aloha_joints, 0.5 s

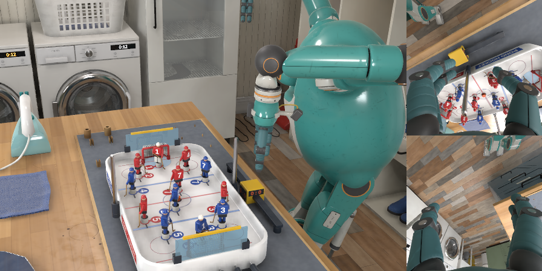R joints -21 124 70 108 -50 106 137, 310 -310 313, 1 0 -100, 0 100 0, 126, tips 0 -75 146, 12 74 147, -12 74 147. L joints 93 137 -82 118 -71 86 88, 232 547 157, 4 3 -100, 5 100 3, 67, tips 0 43 145, 12 -41 147, -12 -42 147. Torso joints 469. Base. Camera 244 1621 718, 11 -90 -43, -99 -12 1
[1.617, 2.397, -1.435, 2.057, -1.233, 1.497, 1.537, 0.53, 0.000, 0.043, 0.145, 0.012, -0.041, 0.147, -0.012, -0.042, 0.147, -0.367, 2.157, 1.222, 1.885, -0.875, 1.852, 2.391, 1.00, 0.000, -0.075, 0.146, 0.012, 0.074, 0.147, -0.012, 0.074, 0.147, 0.469, 0.000, 0.000, 0.000]

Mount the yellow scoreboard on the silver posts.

[1.533, 2.357, -1.494, 2.256, -1.323, 1.283, 2.217, 0.54, 0.000, 0.043, 0.145, 0.012, -0.042, 0.147, -0.012, -0.042, 0.147, -0.367, 2.158, 1.222, 1.884, -0.875, 1.852, 2.391, 1.00, 0.000, -0.075, 0.146, 0.012, 0.074, 0.147, -0.012, 0.074, 0.147, 0.469, 0.000, 0.000, 0.000]
